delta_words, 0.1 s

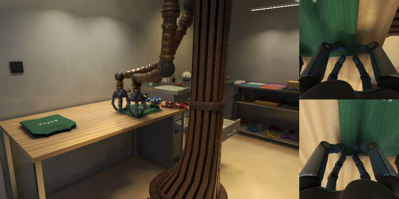R -252 487 1775, 0 100 0, 2 0 -100, 40, tips 0 -30 179, 30 0 179, 0 30 179, -30 0 179. L -102 487 1631, 0 100 0, 100 0 2, 40, tips 0 30 179, 30 0 179, 0 -30 179, -30 0 179. Base. Camera 1319, 0 22 98, 100 0 0

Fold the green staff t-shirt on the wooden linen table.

R left 1 down 4 tipaway 0 close 1t500500500i500500500m500500500r500500500 L down 4 tipaway 0 open 1t500501500i500500500m500500500r500500500 B500500500
